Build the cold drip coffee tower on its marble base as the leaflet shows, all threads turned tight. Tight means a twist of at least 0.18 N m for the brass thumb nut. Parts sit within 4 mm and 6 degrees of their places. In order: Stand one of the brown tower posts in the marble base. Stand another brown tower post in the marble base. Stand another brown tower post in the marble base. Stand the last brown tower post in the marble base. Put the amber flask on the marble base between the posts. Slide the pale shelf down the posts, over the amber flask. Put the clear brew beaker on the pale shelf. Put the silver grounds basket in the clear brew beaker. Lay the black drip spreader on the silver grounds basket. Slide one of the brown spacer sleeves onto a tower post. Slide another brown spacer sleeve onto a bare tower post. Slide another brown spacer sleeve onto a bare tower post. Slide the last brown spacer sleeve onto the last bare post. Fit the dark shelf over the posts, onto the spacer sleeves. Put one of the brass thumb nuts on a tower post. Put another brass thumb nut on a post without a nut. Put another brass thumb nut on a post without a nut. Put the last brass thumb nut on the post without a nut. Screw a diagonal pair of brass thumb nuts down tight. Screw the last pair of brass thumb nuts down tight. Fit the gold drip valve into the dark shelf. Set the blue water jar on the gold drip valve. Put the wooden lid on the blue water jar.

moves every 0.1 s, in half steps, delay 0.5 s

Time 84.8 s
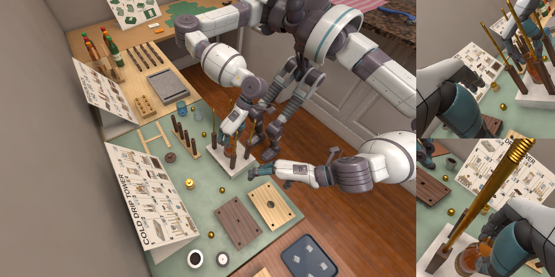C555 R521677378500600500419500441029t522531653i534580655m509581654e474613487 L552670328466594507592534480119t522514652i530370654m506370654e695635361

R500512500
R500514500
hold
hold
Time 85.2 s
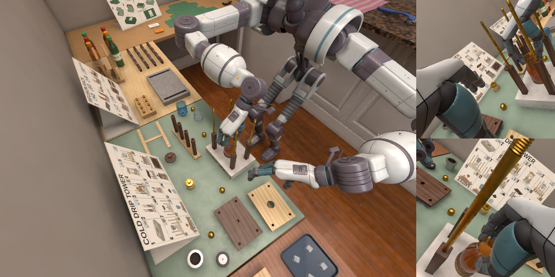C555 R521679378500600500419500441029t522531653i534580655m509581654e474614487 L552670328467594507592534480119t522514652i530370654m506370654e695635361

hold
Rt501516497i499491498m500494498
Rt500505499i500497499m500498499
Rt500499500i500501500m500501500
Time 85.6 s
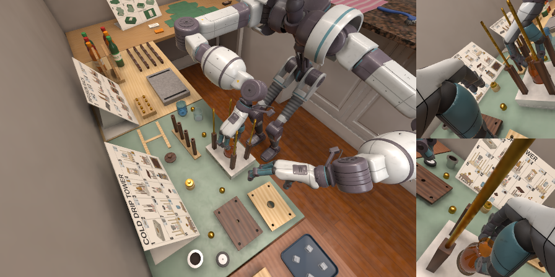C555 R521682378500600500419500441029t522531653i534580655m509581654e474615487 L552670328467594507592534480119t522514652i530370654m506370654e695635361

hold
Ri500501500m500501500
Rt500499500i500501500m500501500
Rt500497500i500503500m500503500
Rt500494500i499509500m500508500
Rt500491500i499512500m500511500
Rt500490500i500512500m500512500
R500500500i500508500
Rt500497500m500505500
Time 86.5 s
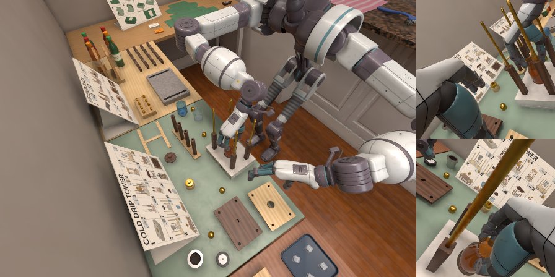C555 R521682378500600500419500441034t522529653i534582655m509583654e474616487 L552670328467594507592534480119t522514652i530370654m506370654e695635361

hold
hold
R500494500 L499502498500498500500t500499500i500501500m500502500
R503466501e499476503 L499514492500488494500t500495501i500505501m500505500
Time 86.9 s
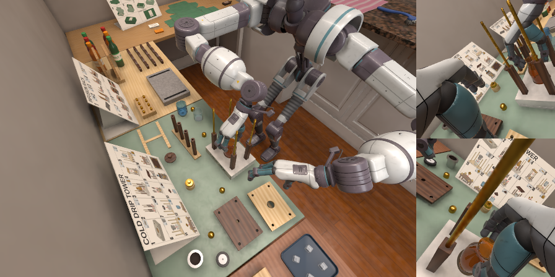C555 R521682378500600500419500441056t522519653i534595655m509595654e474616487 L552670328467594507592534480119t522514652i530370654m506370654e695635361

R508436506e501460502 L497528484502476487500t500492501i500508501m500508500
R530438522e501462502 L498536480503470482500t500490501i500510501m500510500
R554462539e503480497 L497536476502468485500t500490500i500510500m500511500
R571484551e503492495 L497538476501466483500t500489500i500510500m500511500
R577488551e508492487 L497538476501466483500t499489500i500510500m500511500
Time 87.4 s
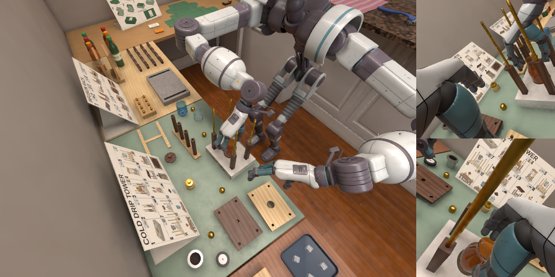C555 R521682378500600500419500441060t522517653i533598655m509599654e474616487 L552670328466594507592534481119t522513652i530371654m506370654e695635361

R578488555e508488487 L495536477501466483500t500489500i500510500m500511500
R572482557500496500500e509488489 L497536476501468483500t500489500i500511500m500511500
R550454558495488504500e492474515 L497536476501468483500t500489500i500511500m500511500
R526428561492478507500e483454539 L497538476501466483500t500490500i500511500m500511500
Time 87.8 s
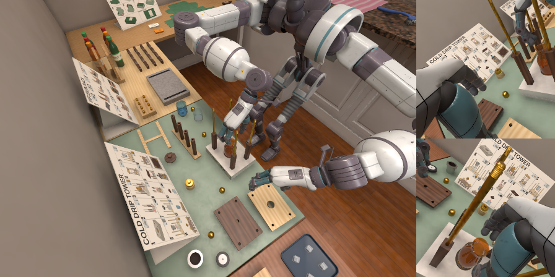C555 R526672382500600499419499441060t522517653i533598655m509599654e474609487 L552676324475597503597525499100t522502653i530383655m506381654e695634361

R505408563488472510500e469442567 L495536477499466484500t500498500i500502500m500501500
R496404562488470510500e468442577 L495532478499468484500t501488499i500508499m500504499e482518495
R483406558490472509500e465450589 L497522484499480490500t500501500i500502500m500502500e475524495
R470410551492476507500e466458599 L498510492t500498500i500502500e485518498
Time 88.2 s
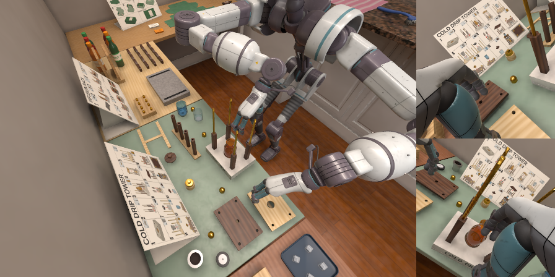C555 R541668393499600499420499441060t522517653i533598655m509599654e475607485 L552684319487599501597513521073t522489653i530396655m506395654e691637359

R452414547492480507500e465466610 L499502498499498498500t500494499i500504499m500503500
R437420541493484504500e466476618 Lt500499500i500499500m500501500
R422426537495486504500e468490623
R411434537495488504500e473496628
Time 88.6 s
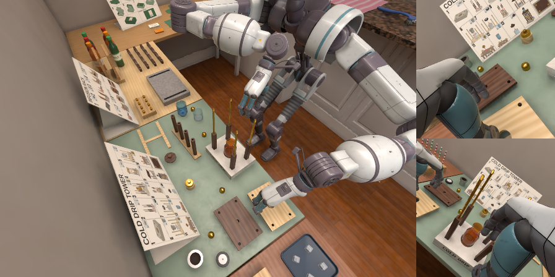C555 R544652405494599490431489428060t522517653i533598655m509599654e470597496 L552691314498600501590502543056t522480653i530404655m506403654e686643358

R404440535495486504500 Li500499500
R403448537493484504500 L500502500
R401458540491482505500
R398466543490480507500e495536642
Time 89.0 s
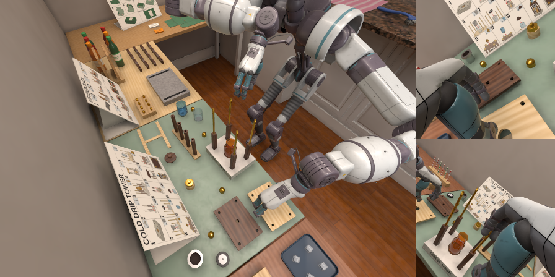C555 R535635414491598483443480420060t522517653i533598655m509599654e463590517 L552692313500600500589500546046t522474653i530409654m506407654e684645358

R395472546488478508500e503542644
R401474544488478508500e511540629
R436482529491484505500e510528585
R474496510
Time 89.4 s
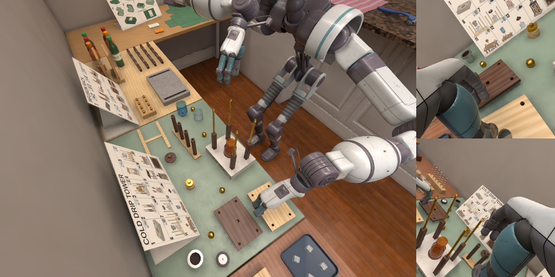C555 R517623421490597478452476415060t522517653i533598655m509599654e459591543 L551693313500600500589500546050t522477653i530406655m506407654e684645358

hold
hold
hold
hold
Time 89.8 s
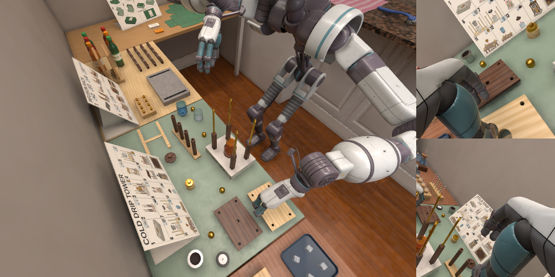C555 R496616429488594469467467412060t522517653i533598655m509599654e459599570 L551692313500600500589500546050t522477653i530406655m506407654e684645358

L499498503
R499500503 L499498503
hold
hold
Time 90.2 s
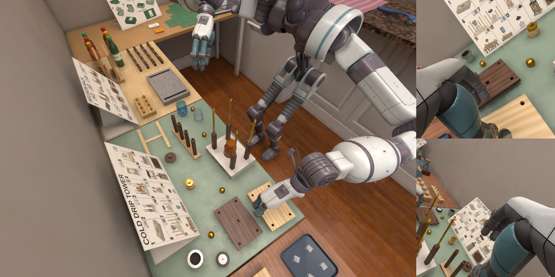C555 R493615430489594468470466411060t522517653i533598655m509599654e459600574 L552693313500600500589500546050t522477653i530406655m506407654e684645358

hold
L500534500
L502568499
L502586499
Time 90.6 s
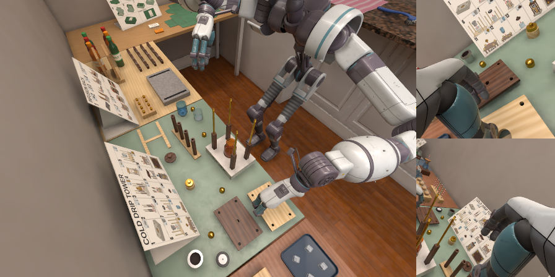C555 R493615431489594467470466411060t522517653i533598655m509599654e459600574 L551692313500600500589500546050t522477653i530406655m506407654e684645358

L501570497
L502542499
L501516502
R501500502
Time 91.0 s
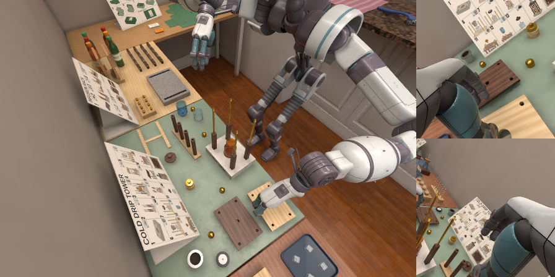C555 R493615431489594467470466411060t522517653i533598655m509599654e459600575 L551694313500600500589500546050t522477653i530406655m506407654e684646358

Lt500499500i500502500m500501500
Lt500495500i500505500m500505500
hold
Lt500496500i500505500m500505500
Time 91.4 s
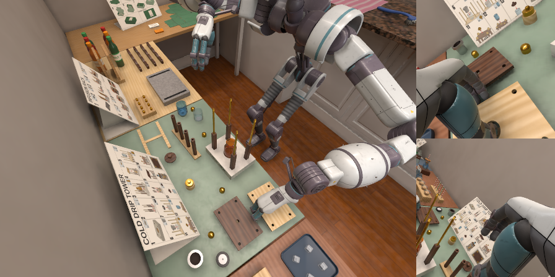C555 R493615430489594468470466411060t522517653i533598655m509599654e459600575 L552708313500600501589500546050t522477653i530406655m506407654e684650359

Lt500496500i500505500m500501500
Li500502500
Lt501488498i500507499m500503499
Lt501480495i500512497m500506498
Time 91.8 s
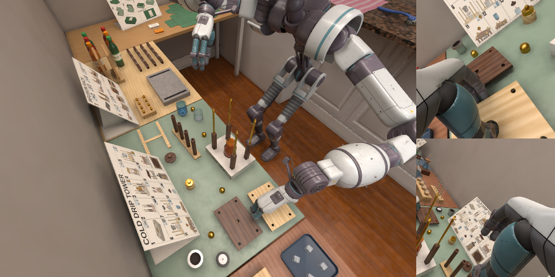C555 R493615431489594467470466411060t522517653i533598655m509599654e459600575 L552708313500600500589500546047t522476653i530408655m506408654e684650359

Lt501479495i500514497m500507498
Lt502478495i500516496m500509498
L500500500
hold
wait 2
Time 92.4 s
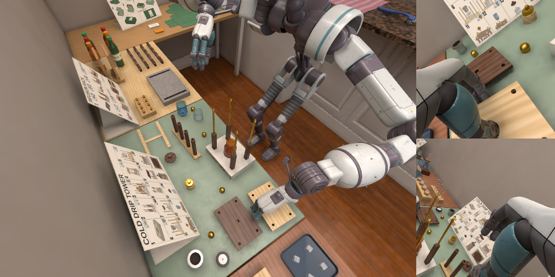C555 R493615431489594467470466411060t522517653i533598655m509599654e459600575 L552708313500600500589500546039t522472653i530412655m506411654e684650359

hold
L501502497
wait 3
L501464504
L501426510
L499396523
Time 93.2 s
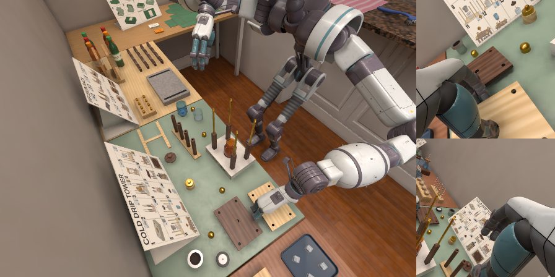C555 R493615431489594467470466411060t522517653i533598655m509599654e459600575 L552708313500600500589500546038t522471653i530413655m506412654e684650359

L497396539500498500500
L495392545e499466492
L494396548e495468491
L495394545502498499500
L496396547
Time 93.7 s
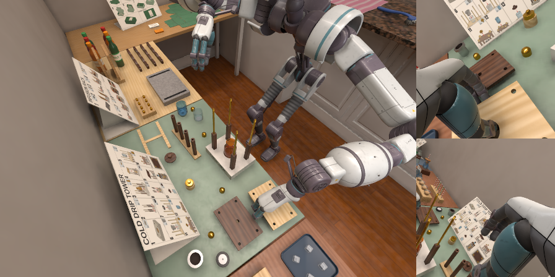C555 R493615430489594468470466411060t522517653i533598655m509599654e459600575 L552702314500600500589500546038t522472653i530413655m506412654e685648359

L496394547502498499500
L494396548501498497500
L494396548499498498500
L494394546500498500500
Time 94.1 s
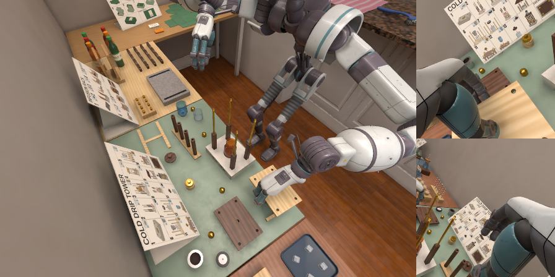C555 R493615431489594468470466411060t522517653i533598655m509599654e459600575 L551681322500600499588501547038t522472653i530413655m506412654e686641358

L494392548502498499500
L493396550502498499500
L485404551501496497500
L473416553501496497500
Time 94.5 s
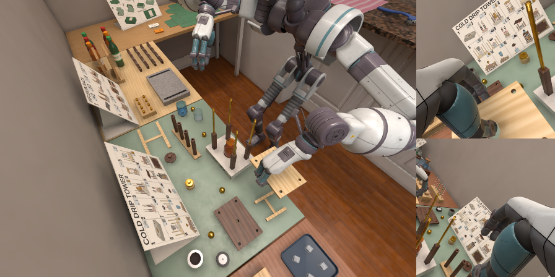C555 R493615431489594468470466411060t522517653i533598655m509599654e459600575 L550660331500600500587500549038t522472653i530413655m506413654e683638356

L457436556501496497500
L445456557500494500500e396498483
L429476562500492500500e393496486
L421492563500490500500e406480488
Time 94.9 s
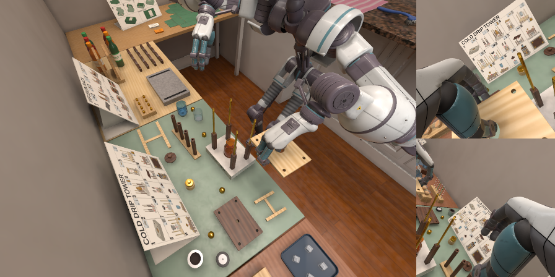C555 R493615431489594468470466411060t522517653i533598655m509599654e459600575 L549639341499600500587501550038t522472653i530413655m506413654e674638352

L427510554e427484494
L446522540500494500500
L471520522
L492510507
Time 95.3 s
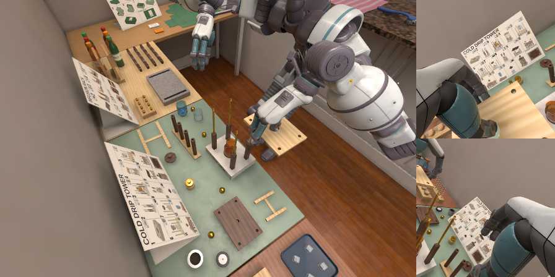C555 R493615431489594468470466411060t522517653i533598655m509599654e459600575 L542626352500600500585500553038t522472653i530413655m506413654e655638348

hold
hold
hold
L472504519
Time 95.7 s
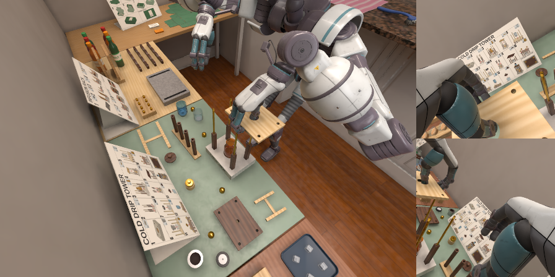C555 R492615431489594468470466411060t522517653i533598655m509599654e459600575 L527626362500600500582500558038t522472653i530413655m506413654e639636346

L447506538499500498500e441488500
L432510551501502496500e429476499
L437508547e434478502
L460512532499500498500
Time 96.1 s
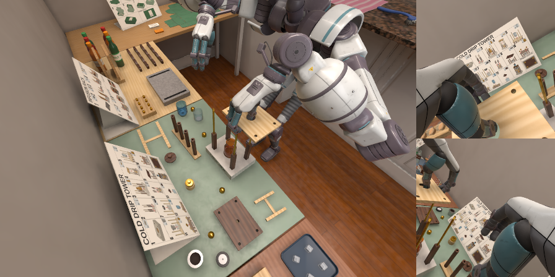C555 R493615431489594468470466411060t522517653i533598655m509599654e459600575 L527628363500600500581500558038t522472653i530413655m506413654e638637347

L485514513
L502516499
L504516499
L502512499
